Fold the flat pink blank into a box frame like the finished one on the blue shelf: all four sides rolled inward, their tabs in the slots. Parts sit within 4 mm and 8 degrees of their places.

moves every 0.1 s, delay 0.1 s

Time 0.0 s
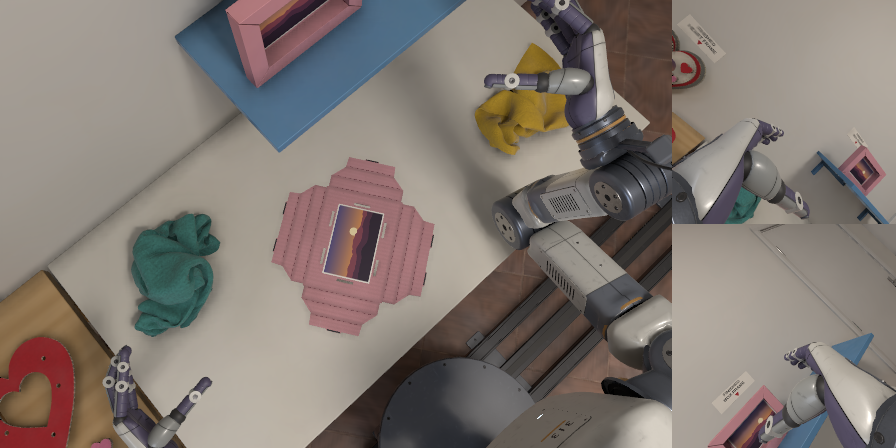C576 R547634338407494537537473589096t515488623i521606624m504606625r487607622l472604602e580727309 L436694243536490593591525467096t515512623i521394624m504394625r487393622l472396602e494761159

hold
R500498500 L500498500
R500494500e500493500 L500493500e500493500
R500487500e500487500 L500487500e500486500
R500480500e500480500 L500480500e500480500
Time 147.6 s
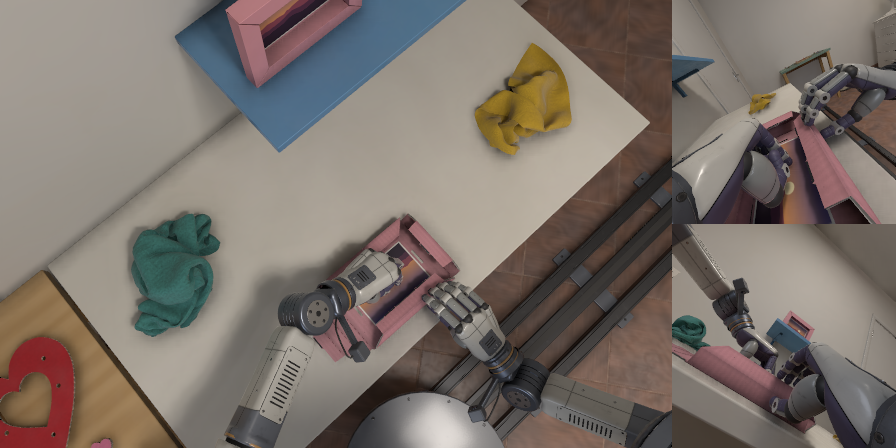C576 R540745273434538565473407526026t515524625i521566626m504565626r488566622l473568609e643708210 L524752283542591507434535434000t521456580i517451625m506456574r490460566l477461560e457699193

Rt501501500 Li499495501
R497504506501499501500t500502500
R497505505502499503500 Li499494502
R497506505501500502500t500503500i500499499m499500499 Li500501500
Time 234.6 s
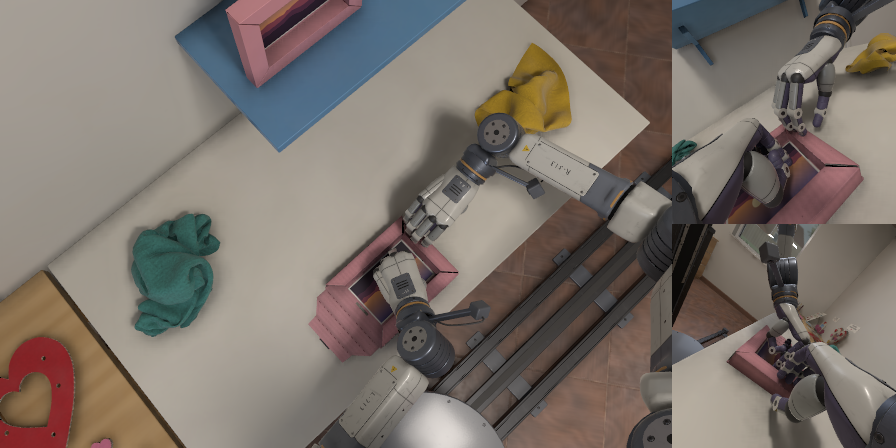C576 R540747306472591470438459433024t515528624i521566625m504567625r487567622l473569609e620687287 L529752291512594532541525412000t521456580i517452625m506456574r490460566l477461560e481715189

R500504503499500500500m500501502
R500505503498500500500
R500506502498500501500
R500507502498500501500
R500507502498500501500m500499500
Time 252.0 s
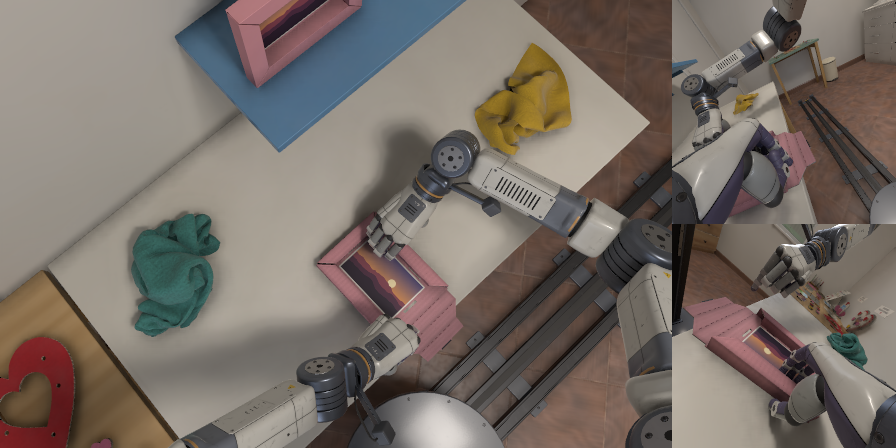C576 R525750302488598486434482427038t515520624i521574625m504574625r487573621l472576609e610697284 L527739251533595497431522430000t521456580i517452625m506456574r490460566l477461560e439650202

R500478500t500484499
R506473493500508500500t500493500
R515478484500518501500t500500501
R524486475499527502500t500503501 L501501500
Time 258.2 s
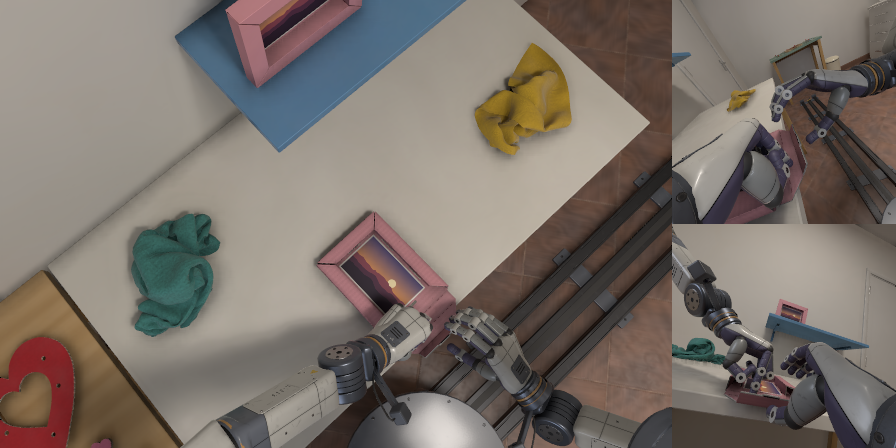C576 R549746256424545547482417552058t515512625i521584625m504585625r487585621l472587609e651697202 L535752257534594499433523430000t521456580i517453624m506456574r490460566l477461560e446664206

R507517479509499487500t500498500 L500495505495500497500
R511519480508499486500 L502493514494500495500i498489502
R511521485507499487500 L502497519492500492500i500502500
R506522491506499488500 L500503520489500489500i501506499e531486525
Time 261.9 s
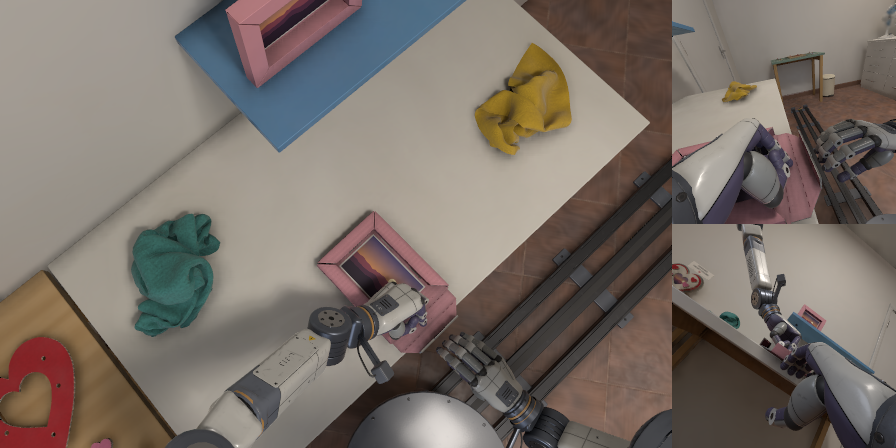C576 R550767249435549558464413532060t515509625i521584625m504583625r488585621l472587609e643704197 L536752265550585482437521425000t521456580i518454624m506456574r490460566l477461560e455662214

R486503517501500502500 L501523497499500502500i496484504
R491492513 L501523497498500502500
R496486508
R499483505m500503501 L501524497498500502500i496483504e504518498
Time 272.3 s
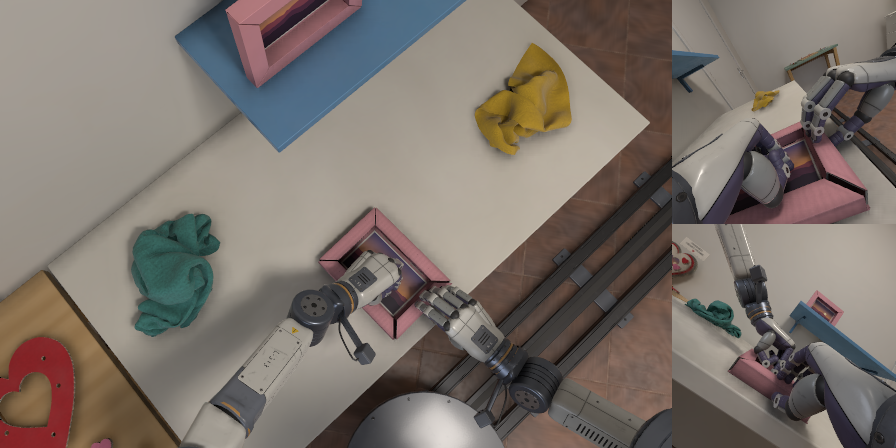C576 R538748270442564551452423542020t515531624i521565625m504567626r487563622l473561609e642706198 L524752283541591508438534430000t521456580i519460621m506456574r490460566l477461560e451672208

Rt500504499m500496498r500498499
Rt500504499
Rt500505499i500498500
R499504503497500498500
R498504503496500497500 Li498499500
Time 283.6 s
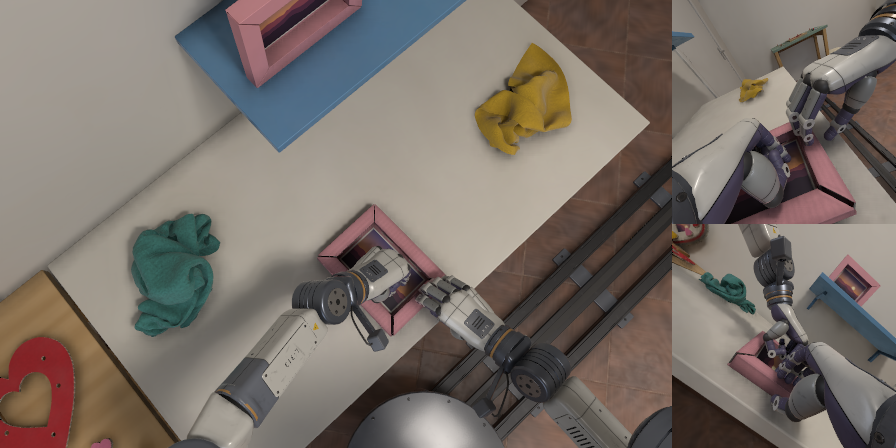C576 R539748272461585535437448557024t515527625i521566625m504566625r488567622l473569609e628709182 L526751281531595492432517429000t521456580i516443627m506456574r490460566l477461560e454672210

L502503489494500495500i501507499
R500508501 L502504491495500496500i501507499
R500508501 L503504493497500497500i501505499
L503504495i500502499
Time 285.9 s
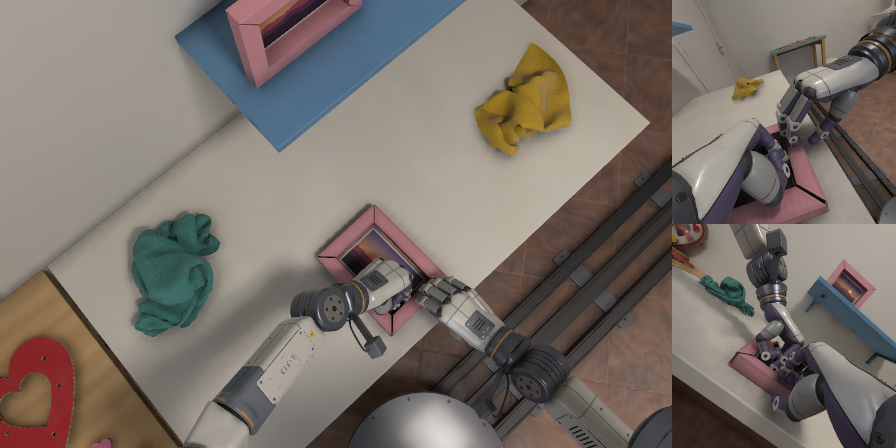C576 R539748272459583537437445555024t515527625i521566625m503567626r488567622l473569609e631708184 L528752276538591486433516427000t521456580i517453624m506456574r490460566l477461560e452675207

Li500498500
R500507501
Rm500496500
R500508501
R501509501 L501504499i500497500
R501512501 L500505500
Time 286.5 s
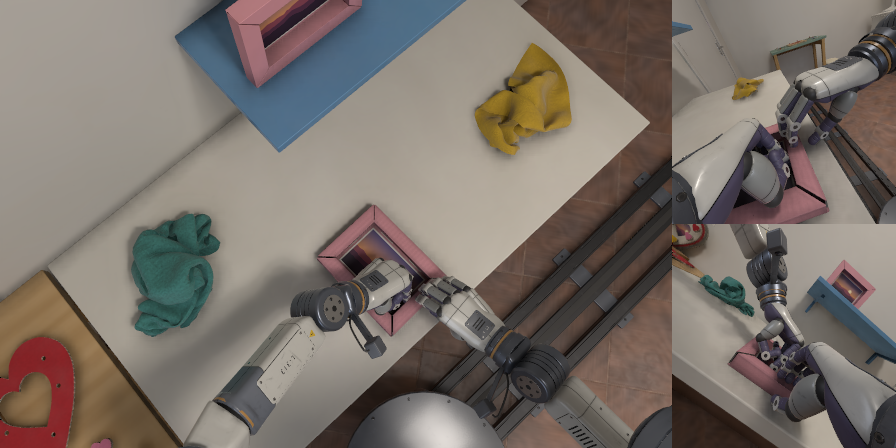C576 R539748272459583537438445555024t515527625i521566625m504567625r488567622l473569609e631708184 L528752276538591486433516427000t521456580i517453624m506456574r490460566l477461560e452675207

R500514501m500496500 L500506501
R500515501 L499506501i499496501
R500515501
R500515501 Li499495501
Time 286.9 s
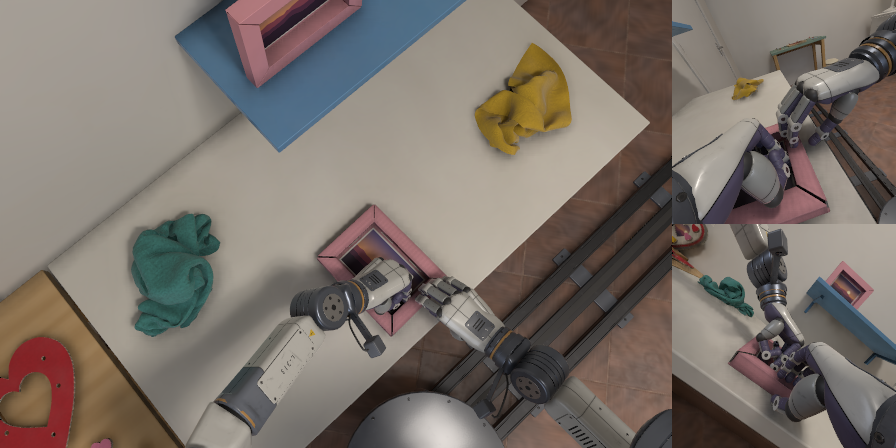C576 R539749272458583538438444555025t515527625i521567625m504568625r488567622l473569609e631708185 L528752276538591485433517428000t521456580i518453624m506456574r490460566l477461560e452675207

Rm500494501 Li499494501
R500513501
R500509501m500493501 Li498493501
R501506501 Li498493501
R500503501i500499500 Li498492502
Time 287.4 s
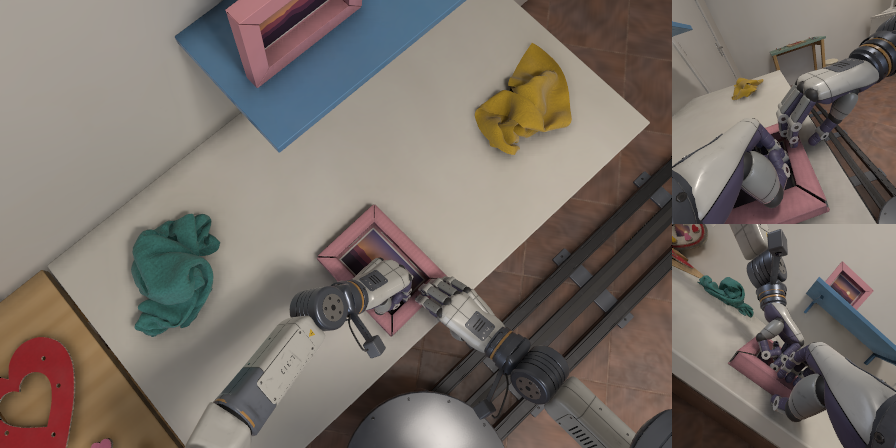C576 R539748272458583538438444555025t515527625i521567625m504568625r488567622l473569609e631708185 L528752276539591485433517428000t521456580i517453624m506456574r490460566l477461560e452675207

R500500501 Li498491502
R500498501m500493499
R501498501 Li498489502
Rm501496498 L498506501500499501500i498488503
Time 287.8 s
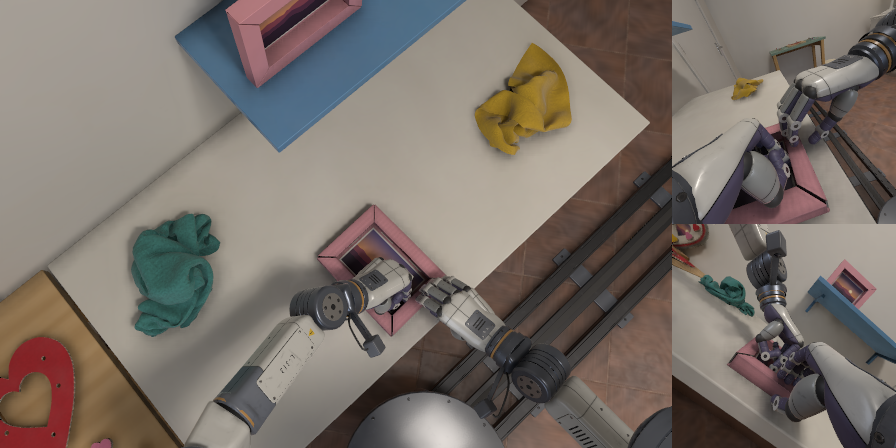C576 R539747272459584536437446555023t515527625i521566625m504565627r488567622l473569609e630709184 L528752276539591485433517428000t521456580i517453624m506456574r490460566l477461560e452675207

hold
Rm500502499
Rm500505500 Li498489502
hold
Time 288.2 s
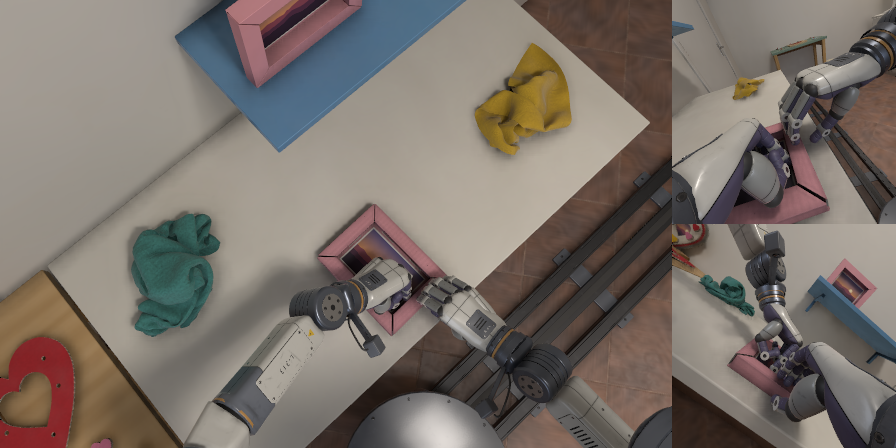C576 R539747272460584536437446556021t515527625i521566625m505561625r488567622l473569609e630708184 L528752276539591485434517427000t521456580i517449625m506456574r490460566l477461560e452675207

Rm500503501 L500507500i498492501
R500500500
hold
R500500500 Li498492501
Li498493501
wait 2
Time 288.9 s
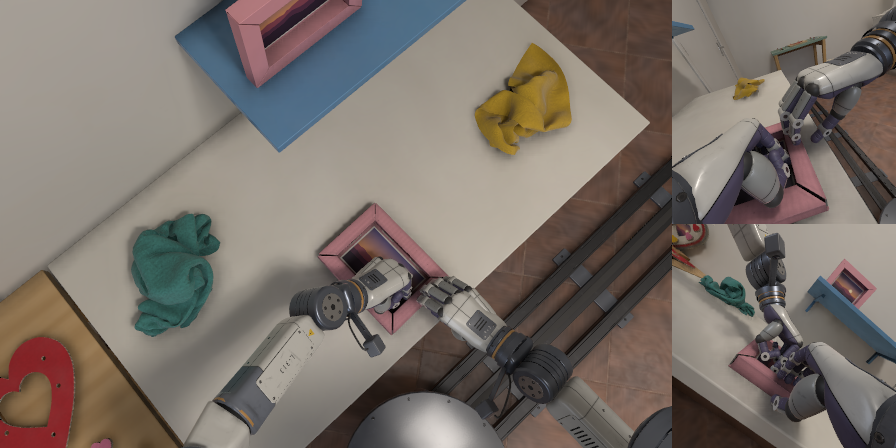C576 R539747272460584536437446556024t515527625i521566625m504566626r488567622l473569609e630708183 L528752276539591486434517427000t521456580i517449625m506456574r490460566l477461560e452675207

R501496500t500489500i500512500m500511500r500511500l500511500 L498504500
R502490499t500487500i500513500m500513500l500512500 L497501502500501501500
R505484498r500510500l500510500 L495495505
R507482499500499501500i500504500 L493488508501501502500i499495501
R512483503501498503500 L492478507502500503500i500501500
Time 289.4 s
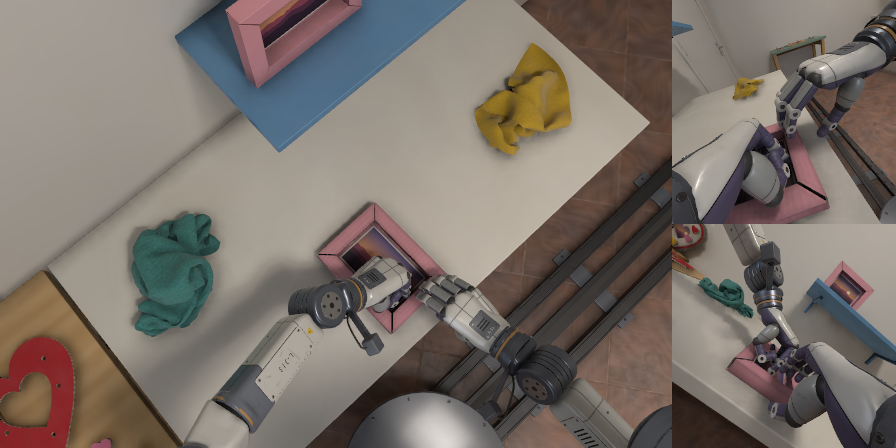C576 R540743271459584536437446556047t515516625i521578625m504578626r488578622l473580610e631707182 L527751277538591485433516428000t521456580i516447626m506456574r490460566l477461560e452675207

R516486507503497504500 L490472503504500503500i501504499
R519488510503496504500 L487470496505499502500i501504499
R518489511503496504500 L485472488507499500500i501504499
R518489511503496504500 L480474477509498498500
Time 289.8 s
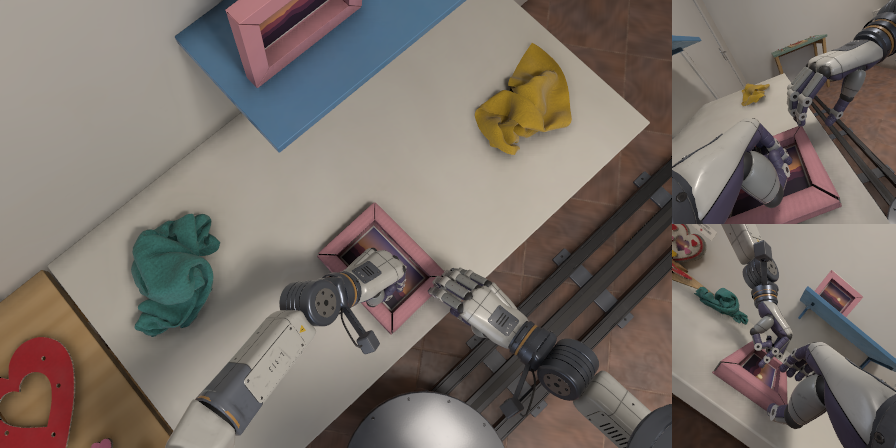C576 R546737273455581536437442552050t515515625i521579625m504579626r488579622l473582610e643701189 L523741278535593490432517428000t521456580i517450625m506456574r490460566l477461560e447665207

R518488510504497504500 L474474467511497497500
R518488511504497504500 L470477460511497496500
R518488511503497505500 L469480457511498495500
R518488511503496505500 L468482456511498494500e468519427
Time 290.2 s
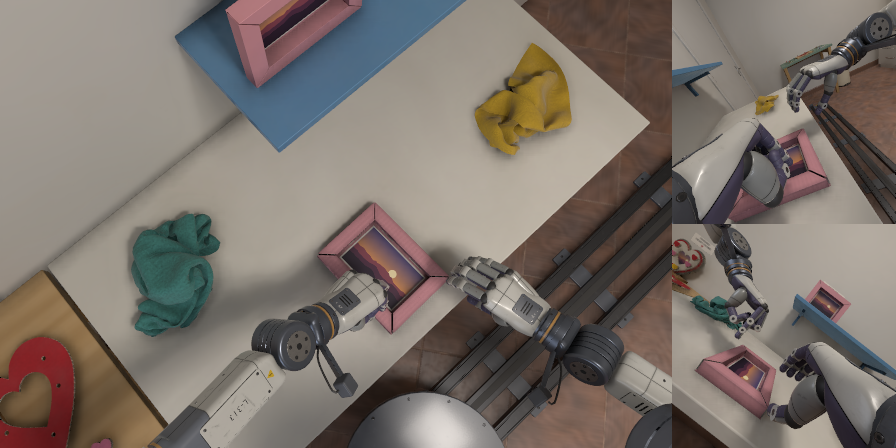C576 R553732278448577538438436546050t515514625i521579625m504579626r488579622l473582610e657690202 L513731268538592504436529429000t521456580i518452625m506456574r490460566l477461560e433659192

R517489510503496504500 L470484458511498495500e476523425
R514491508503497503500e513475522 L475487465509498496500e485518437
R510494506502498502500e506487508 L483491475506499497500e493512456
L491495487e498508477
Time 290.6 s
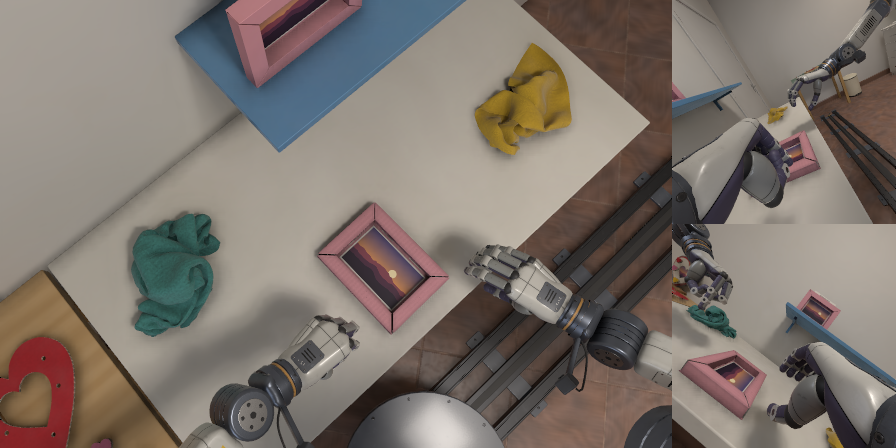C576 R559727282442572538440431540050t515514625i521579625m504579626r488579622l473582610e666676216 L502724252543588519440544433000t521456580i518452625m506456574r490460566l477461560e422666164

R502499502 L497499496
hold
hold
hold
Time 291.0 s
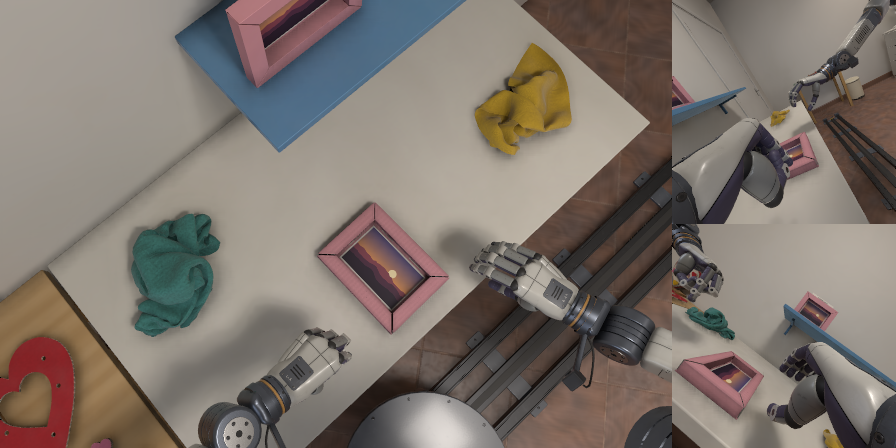C576 R560727283441571538440430539050t515514625i521579625m504579626r488579622l473582610e666675217 L499723249545587521441546434000t521456580i518452625m506456574r490460566l477461560e422668158

hold
hold
R500500499
hold
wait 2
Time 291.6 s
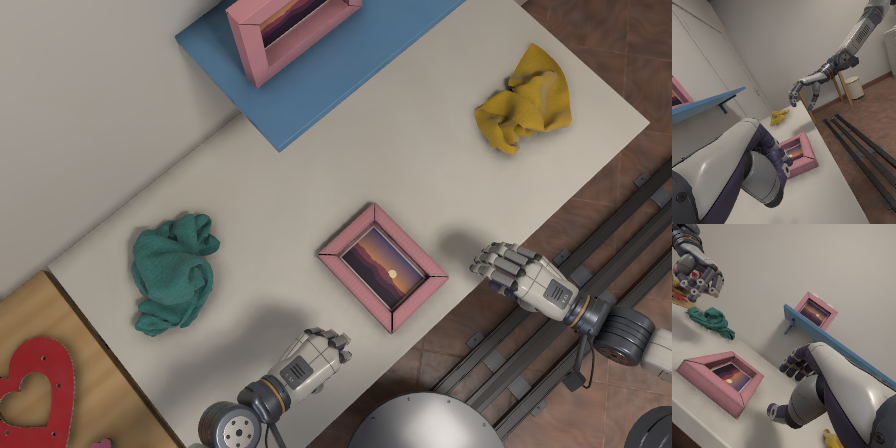C576 R560727282441571538440430539050t515514625i521579625m504579626r488579622l473582610e666675216 L499723249545587521441546434000t521456580i518452625m506456574r490460566l477461560e422668158

hold
hold
hold
hold
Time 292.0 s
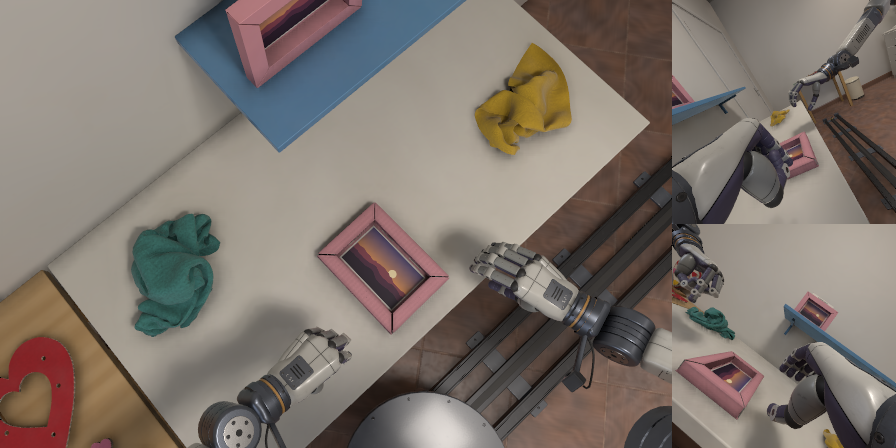C576 R560727282441571538440430539050t515514625i521579625m504579626r488579622l473582610e666675216 L499723249545587521441546434000t521456580i518452625m506456574r490460566l477461560e422668158

hold
hold
hold
hold
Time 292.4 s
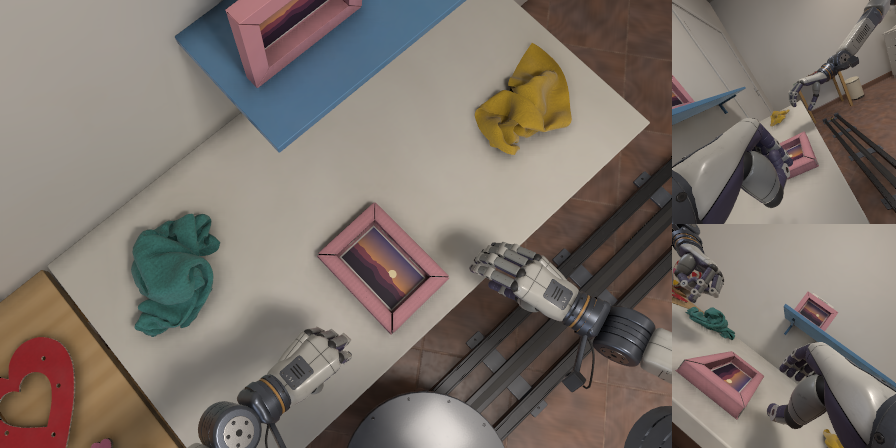C576 R560727282441571538440430539050t515514625i521579625m504579626r488579622l473582610e666675216 L499723249545587521441546434000t521456580i518452625m506456574r490460566l477461560e422668159

done
